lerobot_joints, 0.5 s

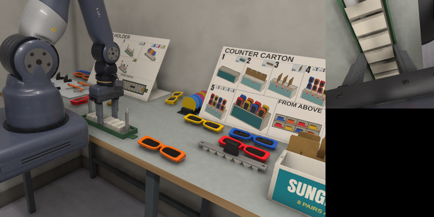R joints 7 30 133 -1 17 83, 284 -28 832, 0 -1 -100, -100 -2 0, 53. Torso joints 498. Base. Camera -250 -661 1180, 75 56 -35, 62 -79 5
{"j1.pos": 6.8, "j2.pos": 29.6, "j3.pos": 133.2, "j4.pos": -1.3, "j5.pos": 17.1, "j6.pos": 83.4, "grip.pos": 48, "t1.pos": 498.3, "forward.pos": 0.0, "left.pos": 0.0, "turn_left.pos": 0.0}

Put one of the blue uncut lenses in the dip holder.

{"j1.pos": 6.7, "j2.pos": 28.4, "j3.pos": 133.3, "j4.pos": -1.3, "j5.pos": 18.2, "j6.pos": 83.5, "grip.pos": 58, "t1.pos": 498.4, "forward.pos": 0.0, "left.pos": 0.1, "turn_left.pos": 0.0}
